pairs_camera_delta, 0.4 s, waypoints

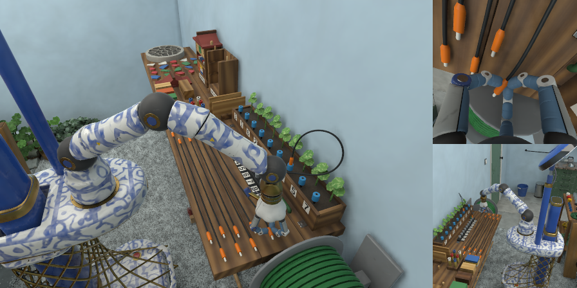R 169 277 815, 9 84 54, 97 -19 14, 7, tips 0 -13 131, 8 8 130, -4 9 130. Base. Camera 750, -3 -79 -61

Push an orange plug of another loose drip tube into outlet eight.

position x=-1 y=-38 z=-20 rotation rx=+1.6 ry=+23.0 rz=+11.4 grip=+8 thumb thumb_x=+0 thumb_y=+23 thumb_z=-18 index index_x=-25 index_y=-18 index_z=-28 middle middle_x=+21 middle_y=-19 middle_z=-27 | base forward=+0 left=+0 turn_left=+0.0
